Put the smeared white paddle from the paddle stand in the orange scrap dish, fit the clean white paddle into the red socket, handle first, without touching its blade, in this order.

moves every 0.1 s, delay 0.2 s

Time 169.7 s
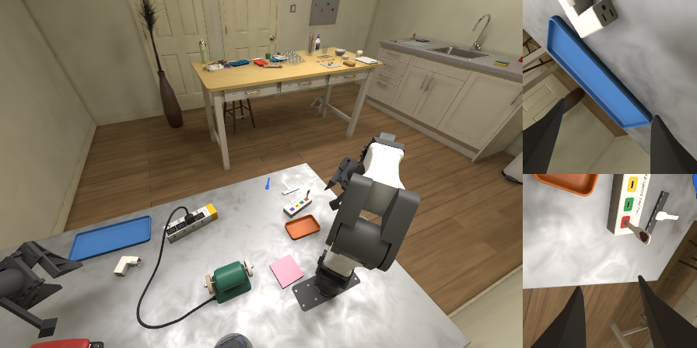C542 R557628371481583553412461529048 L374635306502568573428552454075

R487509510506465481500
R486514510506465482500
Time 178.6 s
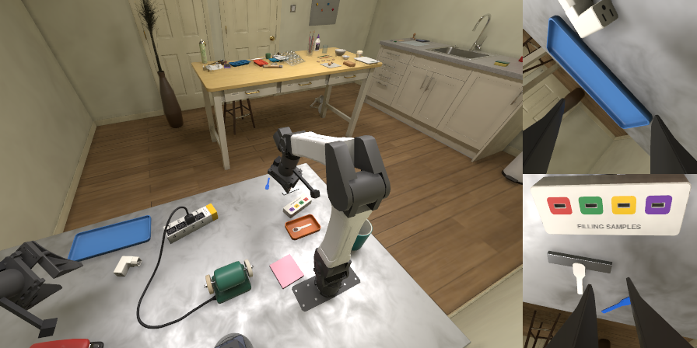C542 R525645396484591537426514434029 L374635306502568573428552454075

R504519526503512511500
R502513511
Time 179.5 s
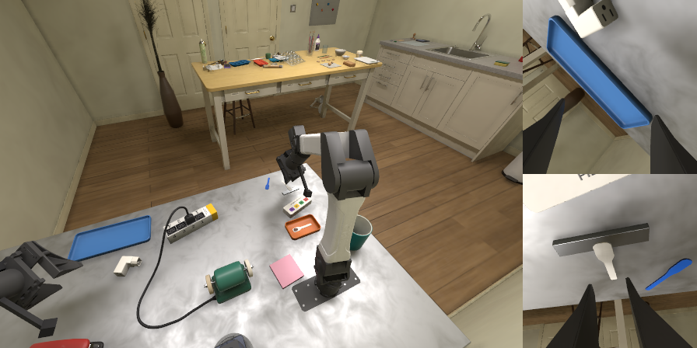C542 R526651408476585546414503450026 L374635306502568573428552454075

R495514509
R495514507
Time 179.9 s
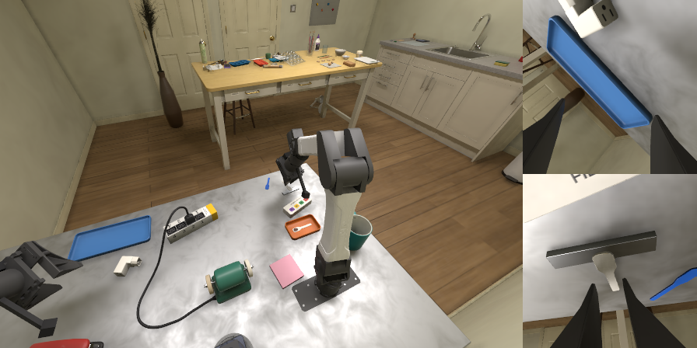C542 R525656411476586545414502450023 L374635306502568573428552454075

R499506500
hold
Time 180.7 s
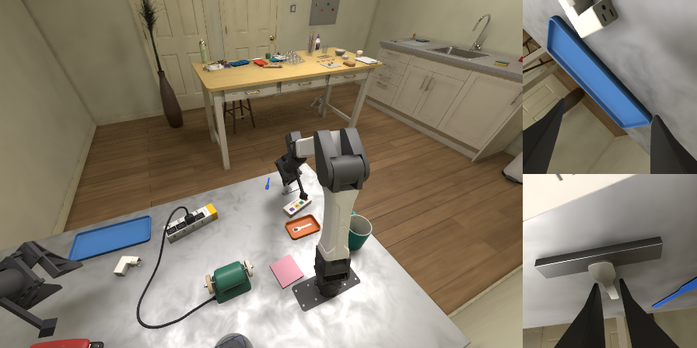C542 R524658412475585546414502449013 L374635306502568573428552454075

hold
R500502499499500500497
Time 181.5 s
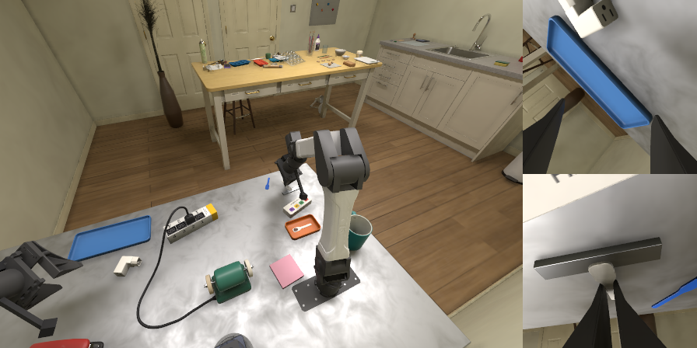C542 R524659412475585546414502450008 L374635306502568573428552454075

R507490500495517500500
R508493501494526501500
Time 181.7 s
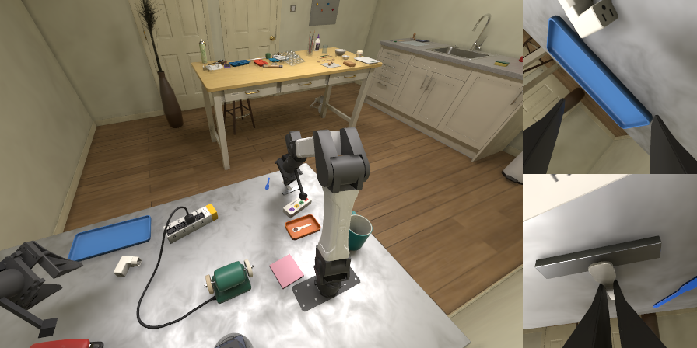C542 R525657412479587545410501457008 L374635306502568573428552454075

R512496503494533501500
R513499503494537500500
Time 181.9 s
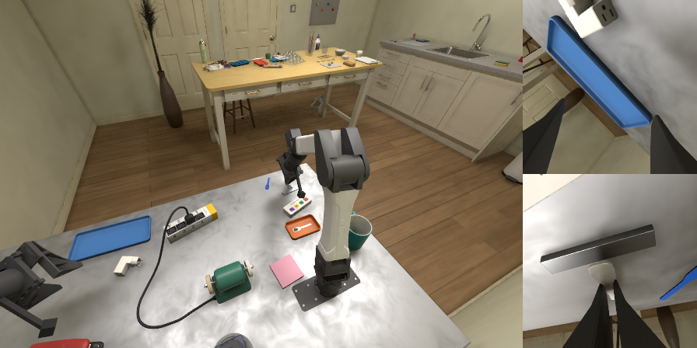C542 R527655412487588545403499475008 L374635306502568573428552454075

R515500503495538500500
R517501504497539500500
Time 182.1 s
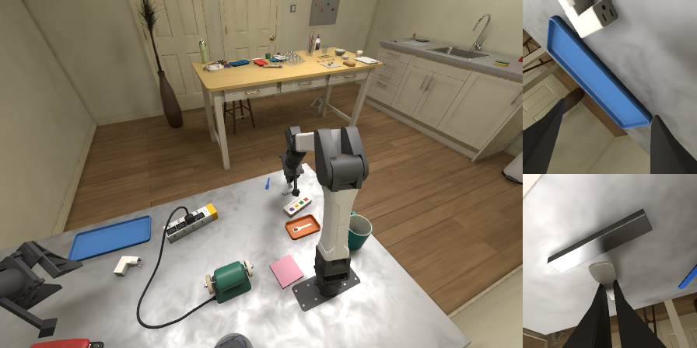C542 R529655413495590544400498493008 L374635306502568573428552454075

R518500505499538499500
R519500505501539498500
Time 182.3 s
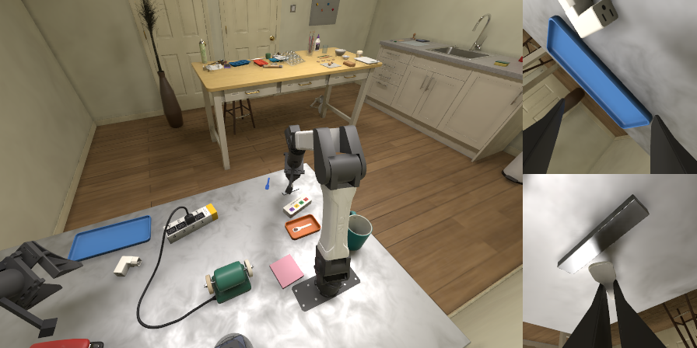C542 R533655413509591541404498526008 L374635306502568573428552454075

R520499505503538498500
R521500505504535497500
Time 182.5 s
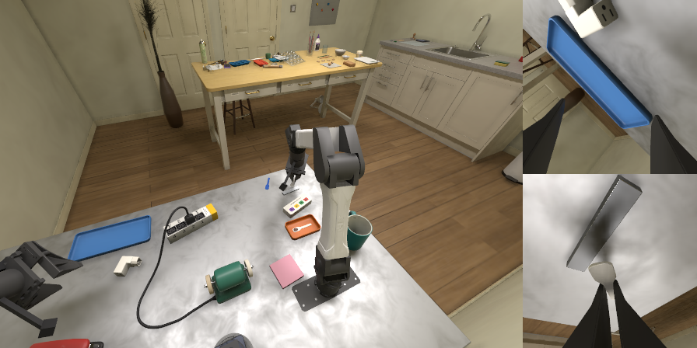C542 R536655414521590538414499551008 L374635306502568573428552454075

R518500503504528497500
R513501501504519498500
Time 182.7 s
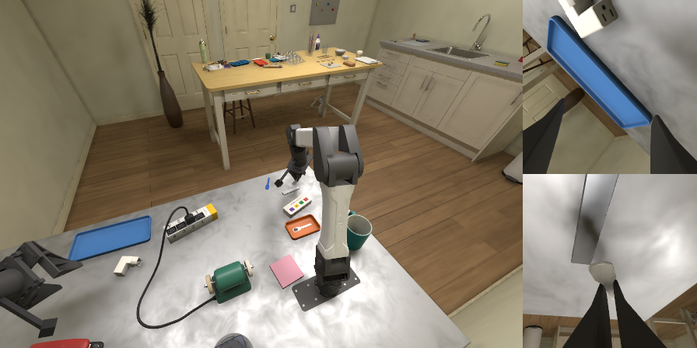C542 R540655415531588535427498569008 L374635306502568573428552454075

R508501499502510499500
hold
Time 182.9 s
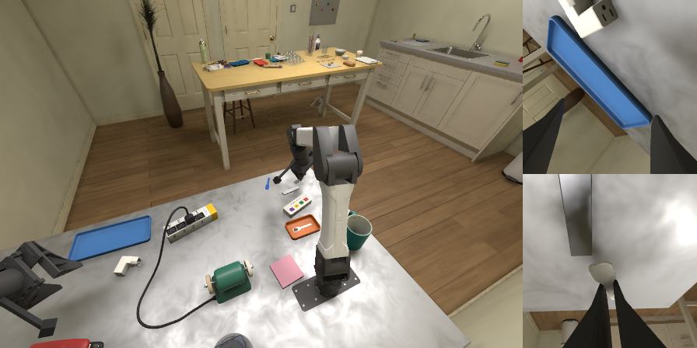C542 R542654416535587534434497575008 L374635306502568573428552454075

hold
hold
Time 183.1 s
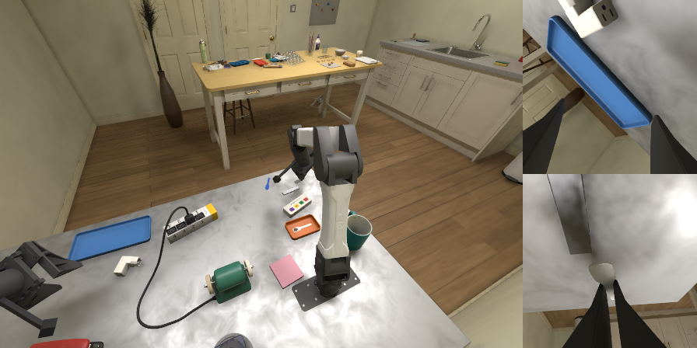C542 R542655416536587534436497577008 L374635306502568573428552454075

R504503494499507499500
R507505489499513500500
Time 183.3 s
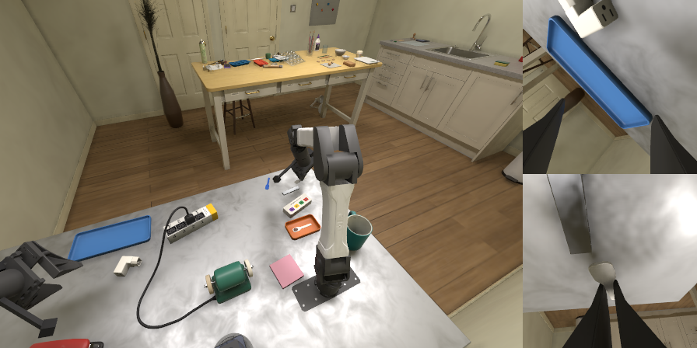C542 R542655415536587534437497577008 L374635306502568573428552454075

R509510487499514500500
R505514489500510499513
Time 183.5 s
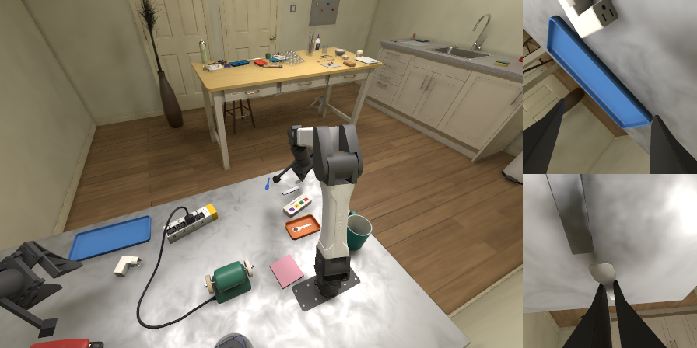C542 R543655414539587531443497582008 L374635306502568573428552454075

R503510493500506499500
hold
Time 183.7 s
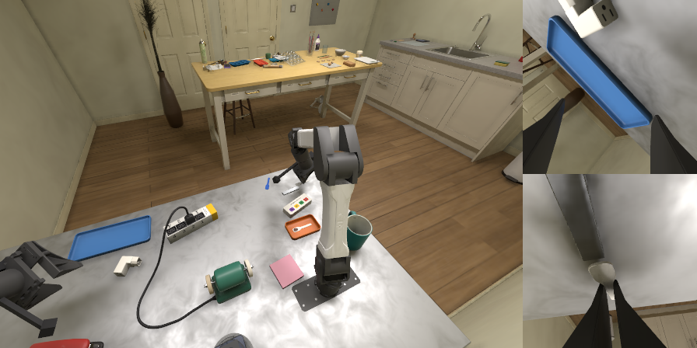C542 R544659411541587527450497586021 L374635306502568573428552454075

hold
hold
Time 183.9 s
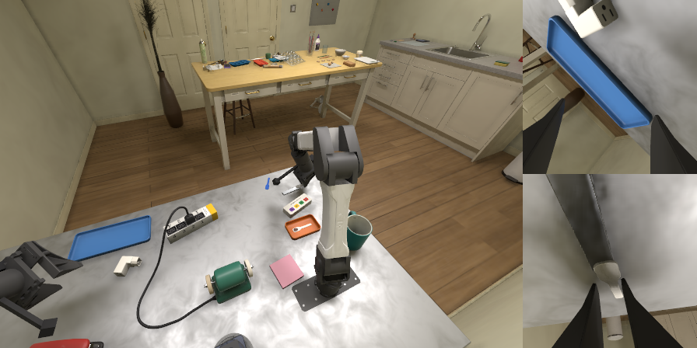C542 R545659411541587527451497587021 L374635306502568573428552454075

hold
R501493499499499499500
R501487497497495498503
R503486493493483495500
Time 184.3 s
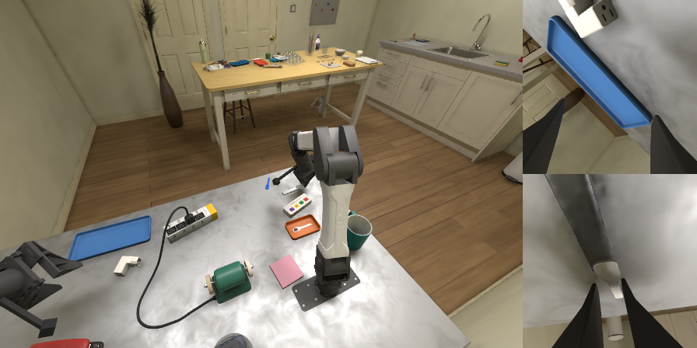C542 R544658411541587526449499586021 L374635306502568573428552454075

R504489489488469491500
R505492486483459488500
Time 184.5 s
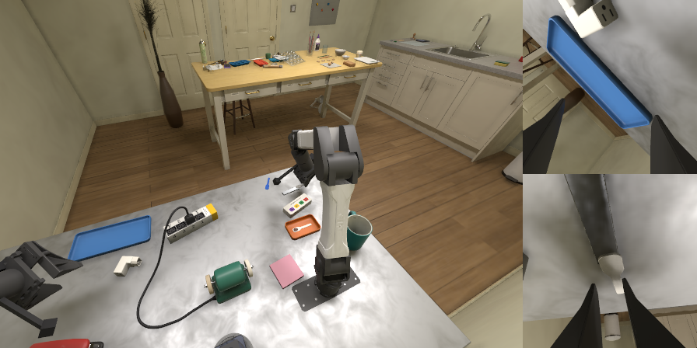C542 R545656409541587526438506578024 L374635306502568573428552454075

R505494486481455487500
R506495487481453486500
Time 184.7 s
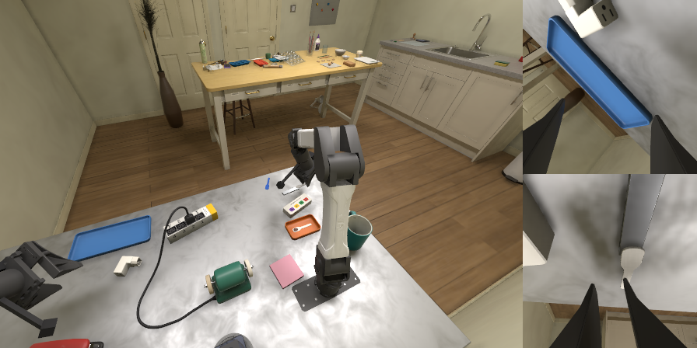C542 R546655407541587527423517562024 L374635306502568573428552454075

R507494490481452486503
R508494494481452485500
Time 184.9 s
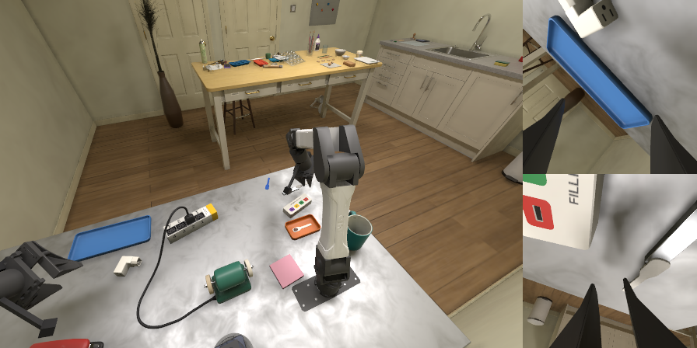C542 R547654404540587529409534523024 L374635306502568573428552454075

R507494499481451485500
R505495502481452485500
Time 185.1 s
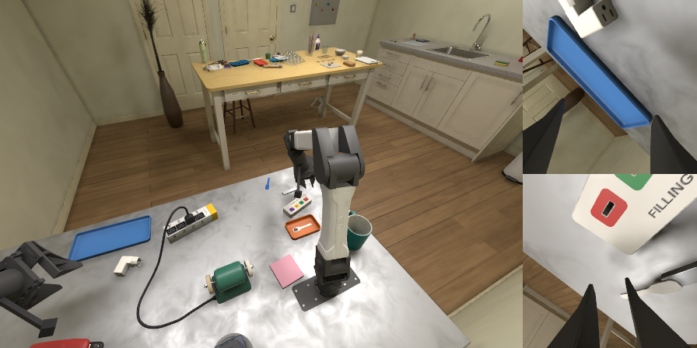C542 R549653403539587530410542496027 L374635306502568573428552454075

R504494505482452485500
R502494508482452484500
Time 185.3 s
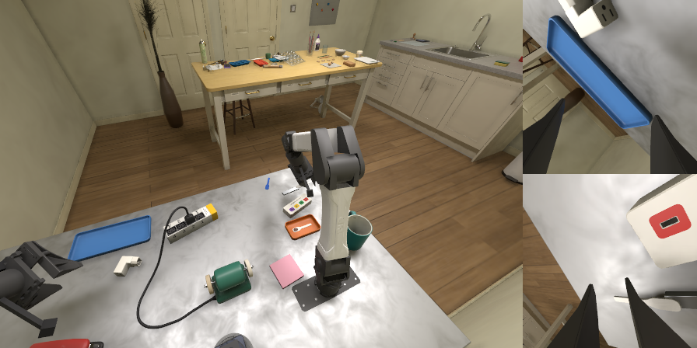C542 R550652403538587531426549454027 L374635306502568573428552454075

R500494510482452484500
R497496513482452484500
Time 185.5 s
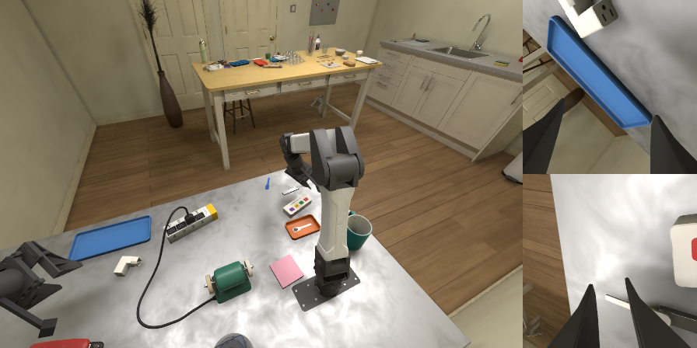C542 R551652404538587532445549433027 L374635306502568573428552454075

R494497514483452484500
R489500514483453484500
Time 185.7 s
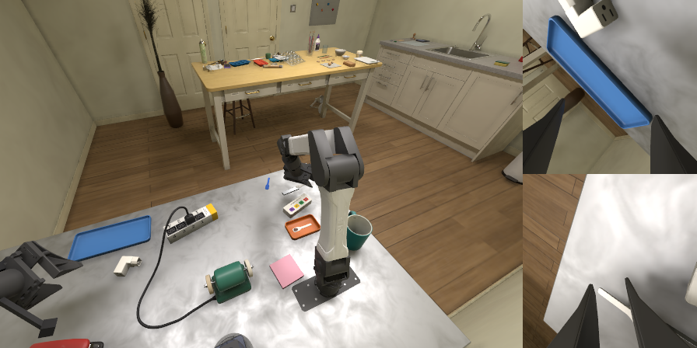C542 R550651407537587533484541410027 L374635306502568573428552454075

R487502513485457485500
R488503510488466488500
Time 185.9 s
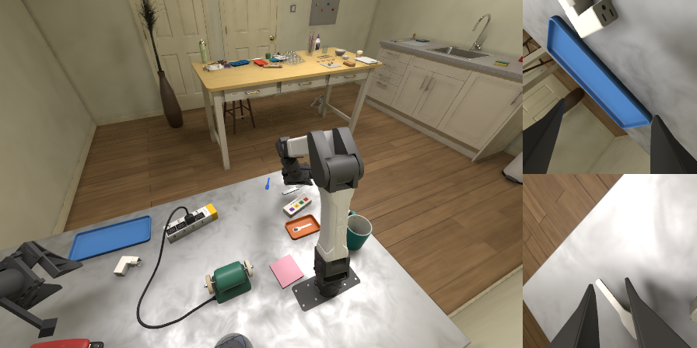C542 R549651409536587534510533406027 L374635306502568573428552454075

R491504506492476492500
R494502503496486496500
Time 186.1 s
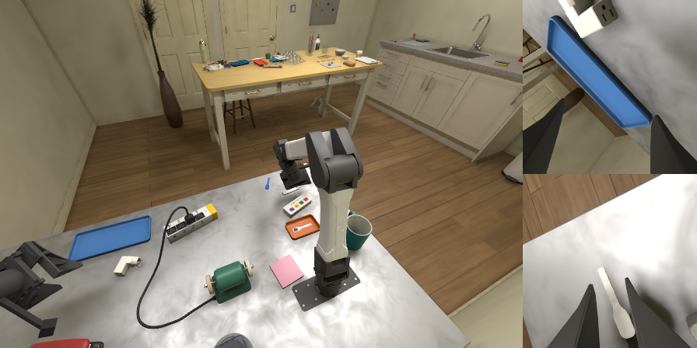C542 R547652411535587535536522409027 L374635306502568573428552454075

hold
hold
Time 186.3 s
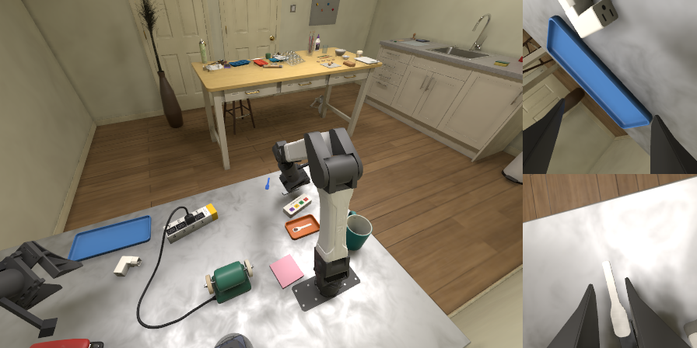C542 R546653412535587535547517413027 L374635306502568573428552454075

hold
R498504502500499501497
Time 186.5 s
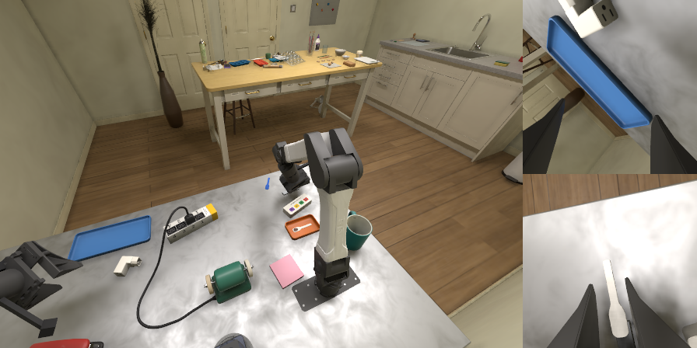C542 R546653412535587535547516413027 L374635306502568573428552454075

R498509503501498501492
R497513503
R498516501500498500500
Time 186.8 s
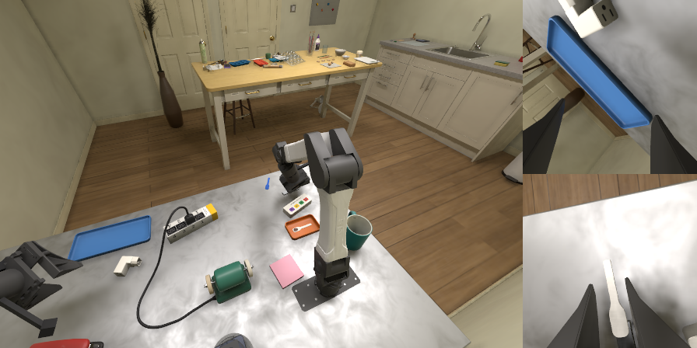C542 R546653413534587536547517413019 L374635306502568573428552454075

R498516500499498500500
R499515499
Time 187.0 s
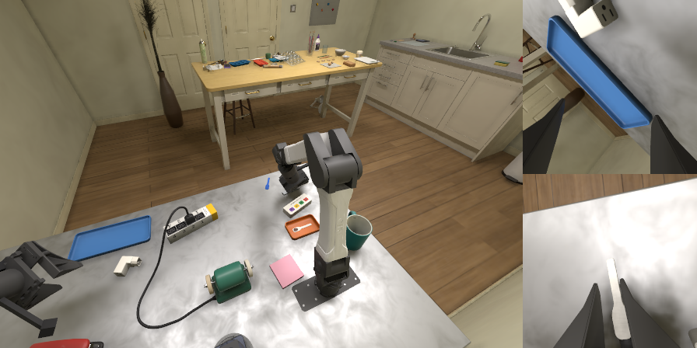C542 R546656413534586537548518414019 L374635306502568573428552454075

R499510500
hold
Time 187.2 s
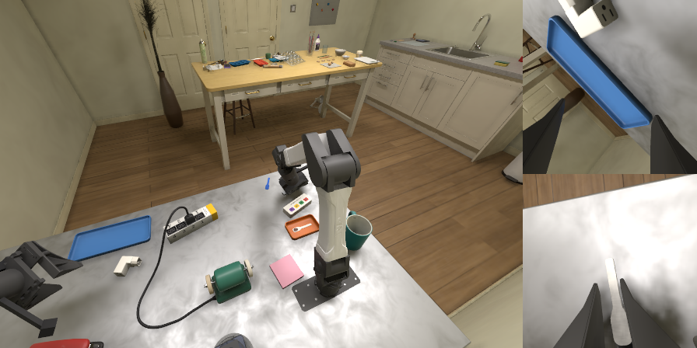C542 R546658413534587537549518414019 L374635306502568573428552454075

hold
R499506500499499500493
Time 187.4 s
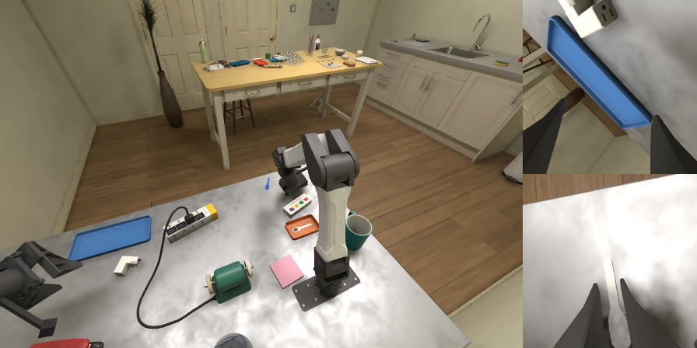C542 R546659413534587537549518415019 L374635306502568573428552454075

hold
R501506500499500501496
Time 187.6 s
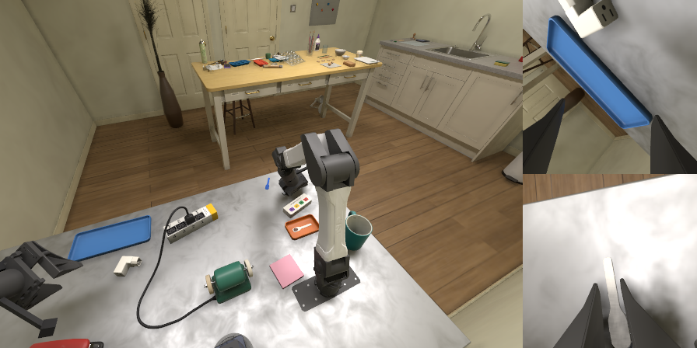C542 R545659413534587537550517415012 L374635306502568573428552454075

hold
R499506500500500501497
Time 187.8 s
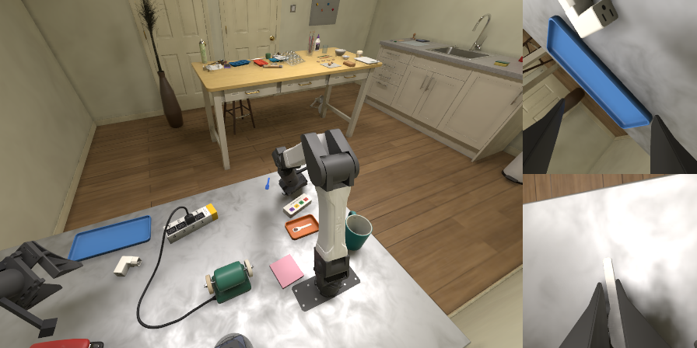C542 R546659413534587537549517415008 L374635306502568573428552454075

hold
R500502500
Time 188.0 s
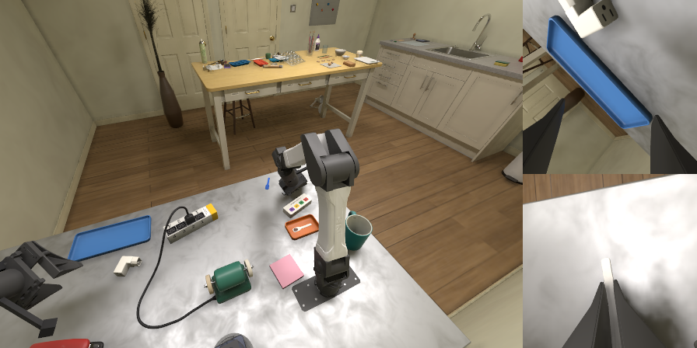C542 R545659413534586538549518415008 L374635306502568573428552454075

R500494499
R501487499
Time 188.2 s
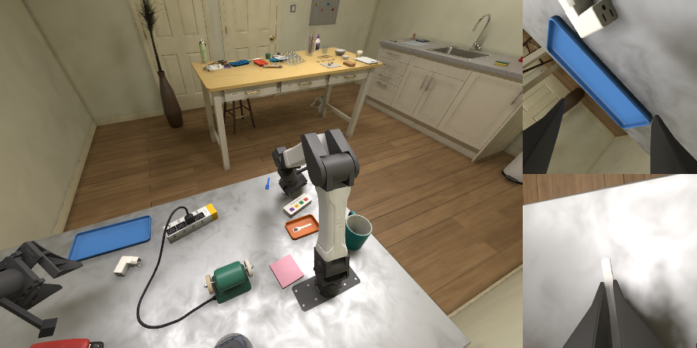C542 R545658413534586537549518415008 L374635306502568573428552454075

R500480501
R499481502502500501500
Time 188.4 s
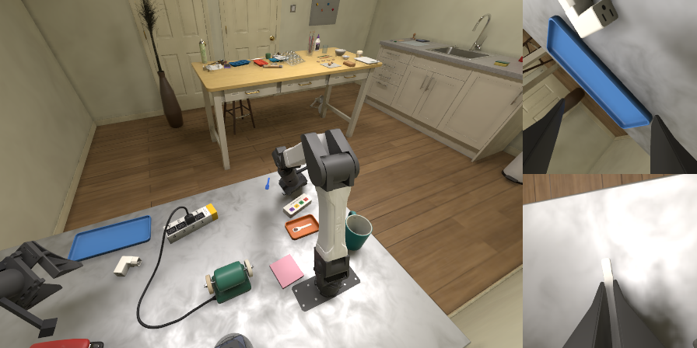C542 R546656413534587536549516414008 L374635306502568573428552454075

hold
hold
